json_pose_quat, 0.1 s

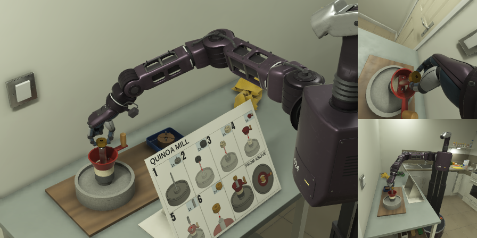R 537 -438 199, -1 0 -100, 100 1 -1, 15, tips 12 20 104, 13 59 105, 6 37 56, -8 34 51, -18 33 46. Base. Camera 577 884 1175, -16 -81 -57, -98 19 1
{"arm": {"position": [0.537, -0.438, 0.199], "rotation": [0.003, -0.702, -0.712, 0.003], "gripper": 0.015, "thumb": [0.012, 0.020, 0.104], "index": [0.013, 0.059, 0.105], "middle": [0.006, 0.037, 0.056], "ring": [-0.008, 0.034, 0.051], "little": [-0.018, 0.033, 0.046]}, "base": [0.000, 0.000, 0.000]}

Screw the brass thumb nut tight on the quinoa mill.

{"arm": {"position": [0.537, -0.436, 0.199], "rotation": [0.004, -0.823, -0.568, 0.003], "gripper": 0.000, "thumb": [0.015, 0.037, 0.099], "index": [0.015, 0.041, 0.100], "middle": [0.006, 0.037, 0.054], "ring": [-0.008, 0.034, 0.049], "little": [-0.018, 0.034, 0.044]}}
